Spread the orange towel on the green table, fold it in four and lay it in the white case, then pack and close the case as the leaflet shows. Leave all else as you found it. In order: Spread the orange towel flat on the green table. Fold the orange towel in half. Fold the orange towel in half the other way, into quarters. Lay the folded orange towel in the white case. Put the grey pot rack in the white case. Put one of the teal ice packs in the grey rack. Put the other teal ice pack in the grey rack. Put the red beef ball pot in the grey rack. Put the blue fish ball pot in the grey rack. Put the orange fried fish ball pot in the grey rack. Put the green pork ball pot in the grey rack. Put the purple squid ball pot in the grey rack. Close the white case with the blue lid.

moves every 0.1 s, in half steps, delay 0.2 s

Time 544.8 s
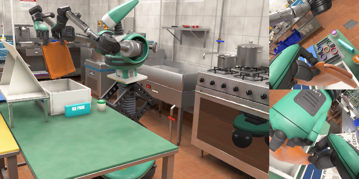C514 R361547690500600500557500418000t518538624i524553626m506547625r490543556l478542550e378537774 L383546706500600500558500418008t515468625i523447626m507444626r490457556l478458551e459543657

hold
hold
hold
hold
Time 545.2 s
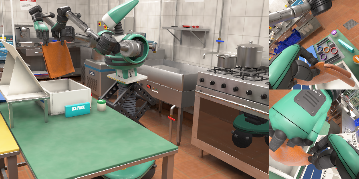C514 R361547690500600500557500418000t518538624i524553626m506547625r490543556l478542550e378537774 L383546706500600500558500418008t515468625i523447626m507444626r490457556l478458551e459543657

hold
hold
hold
hold
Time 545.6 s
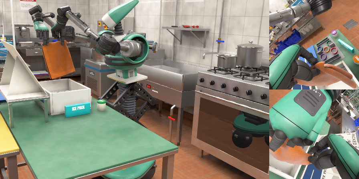C514 R361547690500600500557500418000t518538624i524553626m506547625r490543556l478542550e378537774 L383546706500600500558500418008t515468625i523447626m507444626r490457556l478458551e459543657

hold
hold
hold
hold
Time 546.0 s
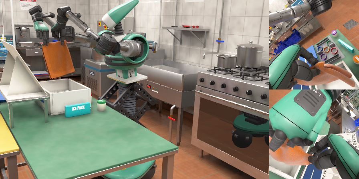C514 R361547690500600500557500418000t518538624i524553626m506547625r490543556l478542550e378537774 L383546706500600500558500418008t515468625i523447626m507444626r490457556l478458551e459543657

hold
hold
hold
hold
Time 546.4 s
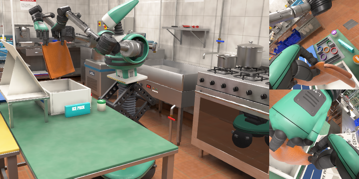C514 R361547690500600500557500418000t518538624i524553626m506547625r490543556l478542550e378537774 L383546706500600500558500418008t515468625i523447626m507444626r490457556l478458551e459543657

hold
hold
hold
hold
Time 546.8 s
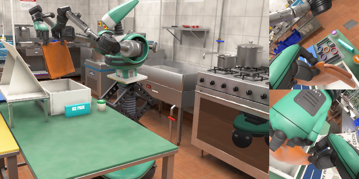C514 R361547690500600500557500418000t518538624i524553626m506547625r490543556l478542550e378537774 L383546706500600500558500418008t515468625i523447626m507444626r490457556l478458551e459543657

hold
hold
hold
R494498511 L494498511
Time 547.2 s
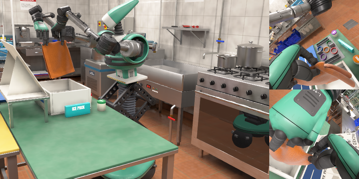C514 R361547690500600500557500418000t518538624i524553626m506547625r490543556l478542550e378537774 L383546706500600500558500418008t515468625i523447626m507444626r490457556l478458551e459543657

R484496523 L484496523
R470494544 L470494544e471480527
R458492561 L458492561
R451498570 L452496569
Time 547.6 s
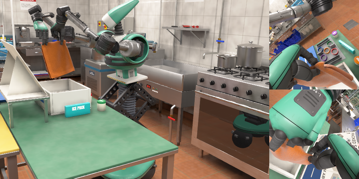C514 R359547693500600500557500418000t518538624i524553626m506547625r490543556l478542550e377538775 L381546709500600501558500418008t515468625i523447626m507444626r490457556l478458551e457543658

R451506570 L452506572499500501500
R455518566e480514549 L455518566
R462528557e481516547 L461530555
R475546537503498500500 L475546537503500503500
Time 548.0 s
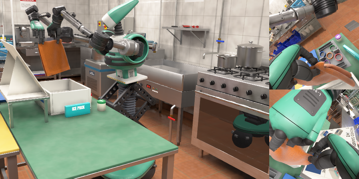C514 R349547708500600500557500418000t518538624i524553626m506547625r490543556l478542550e373540784 L371546723500600500557500418008t515468625i523447626m507444626r490457556l478458551e448539667

R488562517504498502500 L489560518
R507564490506500503500 L507564490506500503500e518540467
R524556470506500503500 L522558468506500503500
R537538449504500504500 L539538448504500504500
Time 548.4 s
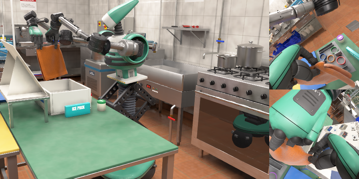C514 R344558714499600502558502418000t518538624i524553626m506547625r490543556l478542550e370545792 L366557730499600501558501418008t515468625i523447626m507444626r490457556l478458551e444543672

R546522438 L548520437503500503500m497519490
R549510433503500503500 L551510434504500502500
R546508435e514490454 L546508438
R534506452501500501500 L534506452503502500500t505460482
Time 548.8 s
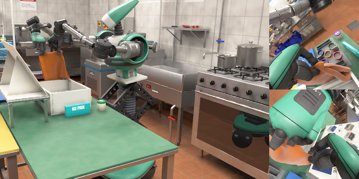C514 R352566704497600504558505418000t518538624i524553626m506547625r490543556l478542550e370549789 L373565719496600504558505419008t515468625i523447627m508444626r490457556l478458551e453551661

R522504471 L521504470
R510502488 L510502488
Li495522490
hold
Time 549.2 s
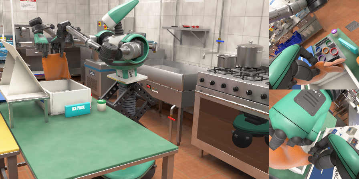C514 R359567694496600506558507419000t518538624i524553626m506547625r490543556l478542550e373548781 L380566710496600506557507418007t515468625i523446627m508444627r490457556l478458551e461555654

hold
hold
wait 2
R493496510 L493498510
R484492518499500499500 L484498518497500500500
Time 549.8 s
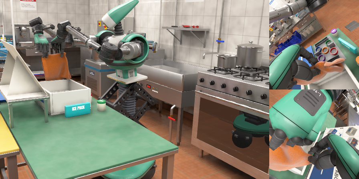C514 R359567694496600505558507418000t518538624i524553626m506547625r490543556l478542550e373548781 L380566710496600506557507418007t515468626i524447627m508444627r490457556l478458551e462555653

R469488534497500497500 L469498534496500498500e469482523
R459486547494500497500 L459500547494500497500
R451482556494500497500 L451498556494500497500
R451484556496500496500 L451500556494500497500
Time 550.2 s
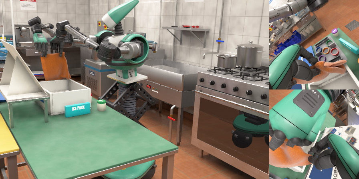C514 R355566698497600505558505418000t518538624i524553626m506547625r490543556l478542550e372548783 L377566713497600504557505418007t515468626i524447627m508444627r490457556l478458551e458553656

R459492547 L459506547
R471504530500500500500 L472516531t504460481
R494512500503500503500 L496520501503498503500
R519516471504498504500 L518520472506498503500
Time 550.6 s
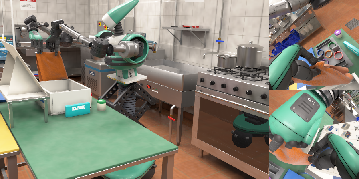C514 R345563709500600501558501418000t518538624i524553626m506547625r490543556l478542550e370548789 L367566725500600501557501418007t515468626i524447626m508444627r490457556l478458551e447549666

R536512450506498503500e508494471 L533512453506498503500e543518458
R540504443506498503500e513488464 L537504446504498504500e548512455
R539498445503498503500e516488458 L540500446503496503500
R537500449501496501500e517492457 L537500452
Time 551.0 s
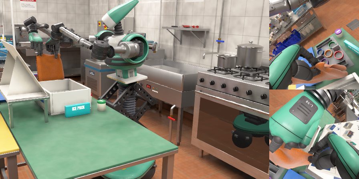C514 R347566705498600504558504419000t518538624i524553626m506547625r490543556l478542550e371549787 L368570721498600504558504419007t515468626i524447627m508444627r490457556l478458551e451553662

R531500460 L528498463503498500500
R521502472501498501500 L518500475
R509500486 L509500489
R503498497 L503500497
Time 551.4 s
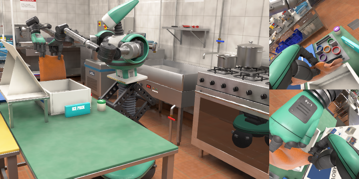C514 R355566694497600505560506420000t518538624i524553626m506547625r490543556l478542550e374546778 L376570711496600505560507420007t515468626i524447627m508444627r490457556l478458551e460555654

hold
hold
hold
R503508494499500501500 L504508496
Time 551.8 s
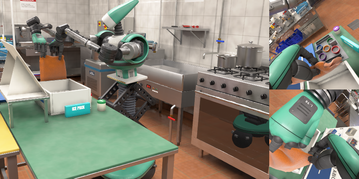C514 R356566693496600506560507421000t518538624i524553626m506547625r490543556l478542550e375546776 L377571709496600506560507420007t515468626i524447627m508444627r490457556l478458551e462556654

R509520489 L507518490500500503500
R516540479500500506500 L512538483500500506500
R522556471500500508500 L516556477498500507500
R528570463497500508500 L524568470498500507500
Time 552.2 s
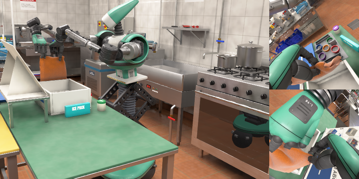C514 R357568692495600505560507421000t518538624i524553626m506547625r490543556l478542550e375547777 L377572709495600505560507420007t515468626i524447627m508444627r490457556l478458551e463557653

R531574457497500508500 L527572467500500508500
R536574453 L530568464497500506500
R539570451497498500500e514526474 L530560461e550518483
R539566451496498498500 L531554460497498497500
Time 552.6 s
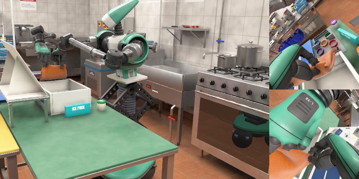C514 R362582684489599504560510420000t518538624i524553626m506547625r490543556l478542550e375555775 L381586703490599505560510420007t515468626i524447627m508444627r490457556l478458551e472565648

R537564449494498497500 L533552459497498497500
R540560449494498497500 L536548456496498496500
R542554448493500495500 L539544453493498495500
R544548448492500494500 L541540451492500494500
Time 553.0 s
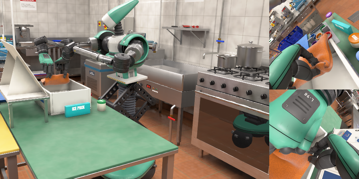C514 R370597673490599502561508421000t518538624i524553626m506547625r490543556l478542550e379560769 L388598694490599502561508421007t515468626i524447627m508444627r490457556l478458551e482568645

R543546449492500494500 L544538451492500494500
R543548452486500491500e524518475 L544542454488500490500
R541554456482500489500e516518488 L543550458484500485500
R538560462479500486500e513526493 L540556463481502485500m497519489
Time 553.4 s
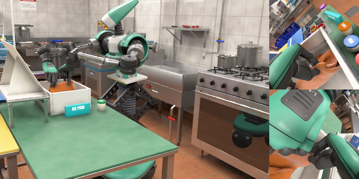C514 R379608662494600497562501421000t518538624i524553626m506547625r490543556l478542550e385566761 L396607683493600497562502421007t515468626i524447626m508444627r490457556l478458551e492570644

R535562467479500484500e513532493 L535562467481502485500
R528560474481500485500e516530494 L528560474482500487500t505459481
R521556481485502490500e516530494 L522556480483500488500m499519489
R515544486489502491500t501533484e516526494 L516540488489500491500
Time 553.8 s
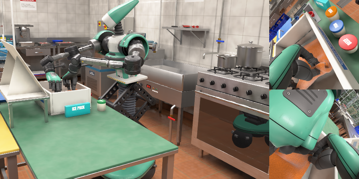C514 R387620653504599484561485422000t518538624i524553626m506547625r490543556l478542550e389571758 L405619674503599484561486422007t514468626i524448626m505445626r490457556l478458551e497570643

R510530493492500494500e512522495 L512528495492500494500
R504514496 L506514497
hold
hold
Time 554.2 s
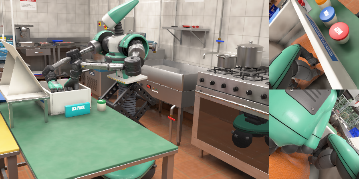C514 R391630650511596476559474424000t518538624i524553626m506547625r490543556l478542550e392576757 L408628671510597476560475424007t515469626i524448626m507445626r490457556l478458551e497572644

hold
Rt500528487i496485494m498490493r500500501l500500501 Lt504463484i496516493m498515492l500500501
R500500497t498502499i500507501m500513501r500500503 L503502500t502481493i500499499m499501496r500501502
Rt496471502i501532501m501534502r500499506l501497505 L504502499t501503498i501484500m499486499r500502505l501502504
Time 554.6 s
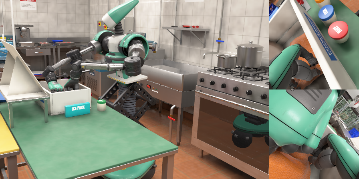C514 R391630650510596475560474424000t518538624i524553626m507547625r490543556l478542551e392577757 L409629671510596475560474424007t515469626i524448626m507445626r490457556l478458551e497572644

R503498497t496460501i500539500m500544501r500498506l501497508 L503500497t501511499i502480500m498483500r500502509l501503507
R501494499t498461499i500533497m499535499 L500496500t501514499i500482499m498482500l501502506
R501490499t500481498i499516497m499518498r500499502 L499492501t500513499i500483498m498487500
R506482497t500492498i498515497m499517498r500500502 L499486501t500504500i500486499r500500502l500500502
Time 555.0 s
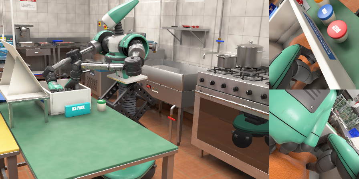C514 R391630650510596475559474424056t515510626i526582628m507579627r490542562l479539557e393576756 L409629670510596475559474424027t515475625i523435626m507431625r490460563l479461556e497572644

R504474499t500498500i498513498m499515498l500500501 L499478501i501489499
R501460501t499500500i498511498m499514498r500500502 L497462506t500498501m500502501
R498444507t500501500i499500500m499513498 L493446510t500498500i501498500m501504500
R494426511i500496501r500499501e470462520 L490428512i500505501m501504500
